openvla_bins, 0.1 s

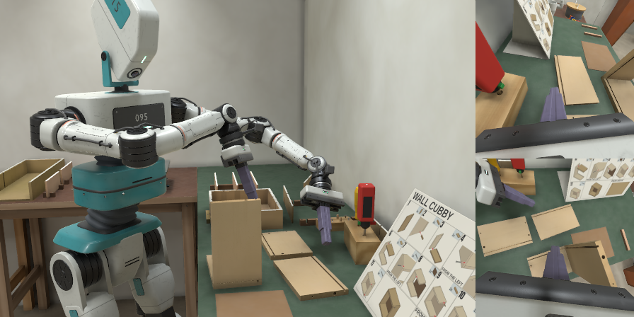R 48 124 1318, 34 94 -6, -29 5 -96, 0. L 260 239 1385, -1 81 -59, -94 -21 -27, 0. Base. Camera 577, -2 -98 -20

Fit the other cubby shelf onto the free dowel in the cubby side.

130 135 130 138 148 129 0 128 128 128 128 128 128 0 128 128 128
